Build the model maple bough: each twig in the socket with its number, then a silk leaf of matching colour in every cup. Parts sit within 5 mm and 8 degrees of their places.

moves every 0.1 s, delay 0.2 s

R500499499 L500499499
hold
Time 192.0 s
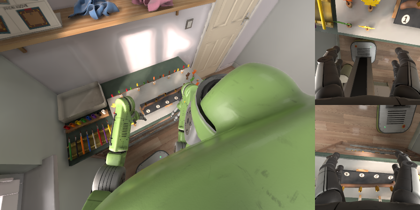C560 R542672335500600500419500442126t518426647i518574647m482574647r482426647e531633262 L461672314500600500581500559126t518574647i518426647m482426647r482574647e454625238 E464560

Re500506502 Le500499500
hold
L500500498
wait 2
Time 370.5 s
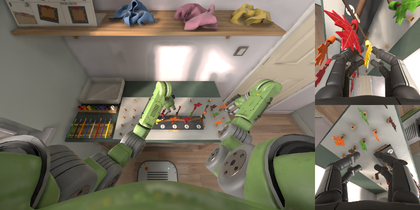C557 R625660346483598513441500419034t519475646i518525647m482525646r482475646e585618283 L522661351524595519463491592014t519514647i518484647m482485647r482515647e470630277 E500557

Lt500494500i500506500m500507500r500494500
Lt500495500i500506500r500494500
Li500506500m500504499r500495500
Lt500497498i500504498m500506497r500495498
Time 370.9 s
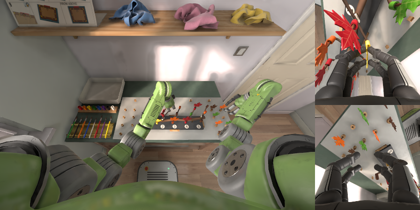C557 R625660346483598513441500419034t519475646i518525647m482525646r482475646e584618283 L522661351524595519463491592000t519507647i518490647m482493648r482509647e470630277 E500557

L499499501497500500500t500494496i500509495m500511494r500491495
L499498503494500500500t500492496i500510494m500512494r500489494
L499496504493500501500t500493497
L500496503494500501500i500509496
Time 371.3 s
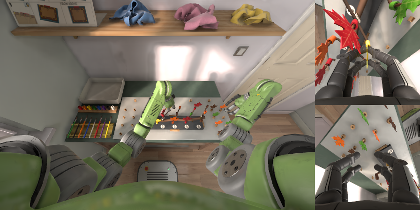C557 R625660346483598513441500419034t519475646i518525647m482525646r482475646e585618283 L522661351524596516463494592000t519506646i518492646m482494647r482507647e470630278 E500557

L501498502495500503500
L501500500496500505500
L502501499498500505500
L502502499499500503500
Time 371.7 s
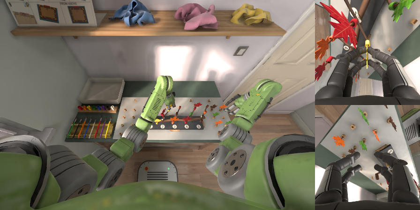C557 R625660346483598513441500419034t519475646i518525647m482525646r482475646e584618283 L522661352520598508463500593000t519505646i518492646m482494647r482507647e472626284 E500557

hold
L499500499500500501500
hold
hold
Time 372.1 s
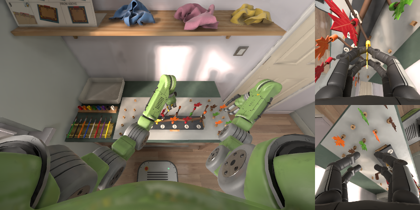C557 R625660346483598513441500419034t519475646i518525647m482525646r482475646e584618283 L523662352516598506462500593000t519505646i518492646m482494647r482507647e474624286 E500557

hold
Lt500495498i500507497m500508496r500492496
Lt500498499i500503499m500503499r500497499
Lt500501500i500499500m500499500r500501500
Li500499500m500499500r500501500
Lt500502500i500498500m500498500r500502500
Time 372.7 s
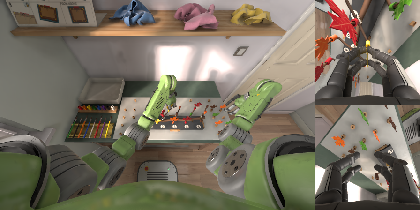C557 R625660346483598513441500419034t519475646i518525647m482525646r482475646e584618283 L523662352516599506463500593000t519505647i518492646m482494647r482507647e474624285 E500557

Lt500502500i500498500m500498500r500502500
Lt500506500i500495500m500494500r500505500
Lt500511500i500490500m500489500r500510500
Lt500512500i500488500m500488500r500511500
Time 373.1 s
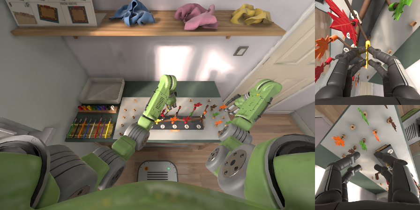C557 R625660346483598513441500419034t519475646i518525647m482525646r482475646e584618283 L523662352516599506462500593002t519508647i518490647m482492647r482510647e475624285 E500557

Lt500509500i500492500
hold
hold
L499498499
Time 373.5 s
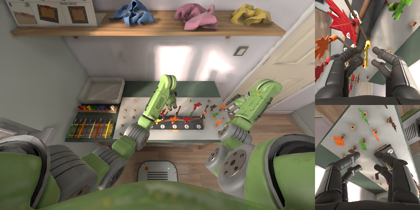C557 R625660346483598513441500419034t519475646i518525647m482525646r482475646e584618283 L523662352516599506463500593024t519520647i518479647m482481647r482520647e474624285 E500557

L499493499
L499486499
L497476499
L494468499500499500500
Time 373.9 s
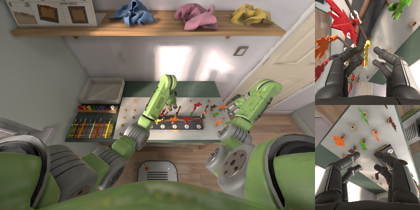C557 R625660346483598513441500419034t519475646i518525647m482525646r482475646e584618283 L523661352516599506463500593027t519521647i518478647m482479647r482521647e475623286 E500557

L483465499500498500500
L471467499500498500500
L458475499500497499500
L449483500500496499500
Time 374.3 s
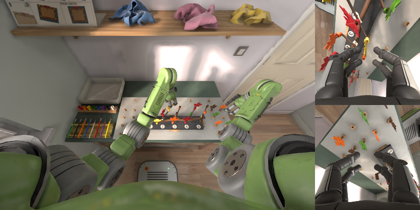C557 R625660346483598513441500419034t519475646i518525647m482525646r482475646e584618283 L520649353516599507461500592027t519521647i518478647m482479647r482521647e474619287 E500557

L445491500500495500500
L444496501500495500500
L444501501500495500500
L444504500500495500500
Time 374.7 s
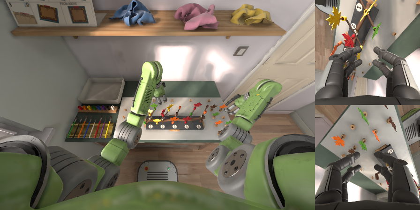C557 R625660346483598513441500419034t519475646i518525647m482525646r482475646e585618283 L501641353517598509456500590027t519521647i518478647m482479647r482521647e465616284 E500557

L445508500500495500500
L445510500500495500500
L445513500500495500500
L447515500500496500500
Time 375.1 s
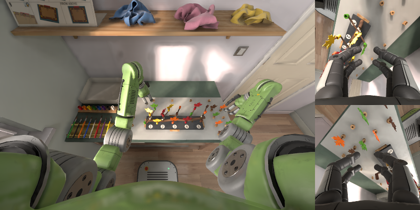C557 R625660346483598513441500419034t519475646i518525647m482525646r482475646e585618283 L479643354517598510450500587027t519521647i518478647m482479647r482521647e456617280 E500557

L450519500500496500500
L454521501501496500500
L463523500
L473523500500498501500
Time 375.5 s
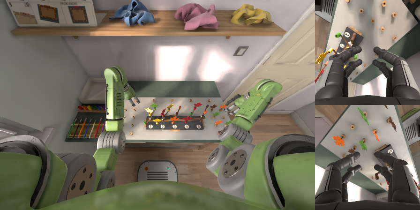C557 R625660346483598513441500419034t519475646i518525647m482525646r482475646e585618283 L457649354517598511445501583027t519521647i518478647m482479647r482521647e449621278 E500557

L484520499500498501500
L493515499
L498508499
hold
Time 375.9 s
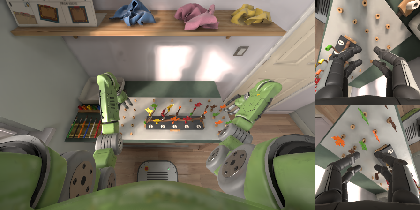C557 R625660346483598513441500419034t519475646i518525647m482525646r482475646e585618283 L446658355517598512442500581027t519521647i518478647m482479647r482521647e445626276 E500557

hold
L499500498
R498499499 L498500498
R497499499 L497500499 B500499500
R497499499 L497499499 B500498500
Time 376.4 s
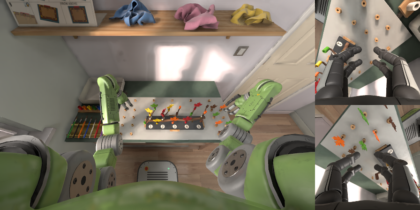C557 R625660346483598513441500419034t519475646i518525647m482525646r482475646e585618283 L445661355516598512441500581027t519521647i518478647m482479647r482521647e445627276 E500557

R496499499 L496499499 B500496500
R496499499 L496499499 B499496500
R495499499 L495499500 B499495500
R493500499 L494499499 B499494500
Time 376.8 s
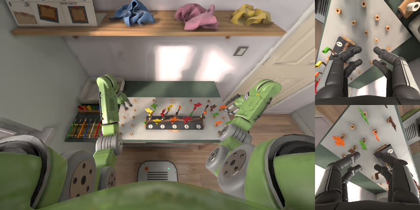C557 R625660346483598513441500419034t519475646i518525647m482525646r482475646e585619283 L445661355517598512441500581027t519521647i518478647m482479647r482521647e445627276 E500557

R491499499 L492499499 B500493500
R492499500 L492500500 B500492500
R491499500 L491500501 B499491500
R490499500 L490500500 B499490500
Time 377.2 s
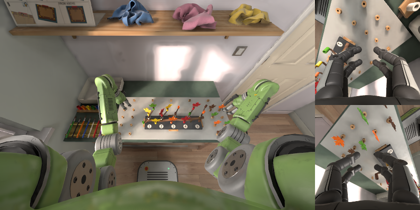C557 R622660346483598513441500419034t519475646i518525647m482525646r482475646e583619283 L442660355517598512442500581027t519521647i518478647m482479647r482521647e444627276 E500557

R489499500 L489499499 B499490500
R489499499 L489498499 B499489500
R488500500 L487499500 B499488500
R487499500 L487499500 B499487500
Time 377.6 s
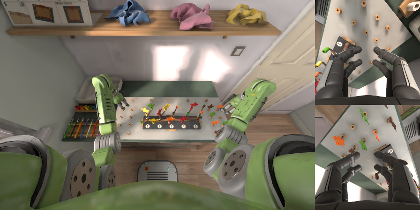C557 R618660347483598513441500419034t519475646i518525647m482525646r482475646e581620282 L438661355517598512442500581027t519521647i518478647m482479647r482521647e443627277 E500557

R486499501 L487500500 B499487500
R486500500 L486500501 B498486499
R485499500 L485499500 B498486499
R484499500 L484499500 B498485500
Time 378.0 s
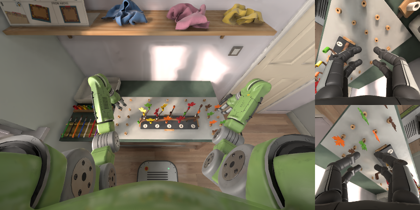C557 R613660347483598513441500419034t519475646i518525647m482525646r482475646e578622281 L433661356517598512441500581027t519521647i518478647m482479647r482521647e441626278 E500557

R485498500 L484499500 B499485500
R484499500 L484500500 B499484500
R483500501 L484499501 B499483500
R483500501 L483500501 B498483500
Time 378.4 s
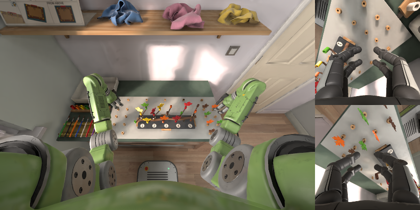C557 R607660348483598513441501419034t519475646i518525647m482525646r482475646e575623280 L427661357517598512442500581027t519521647i518478647m482479647r482521647e439625280 E500557

R483499501 L483499500 B498483500
R483499500 L483499500 B498483500
R482499500 L482499500 B499482500
R482499500 L482499501 B499482500
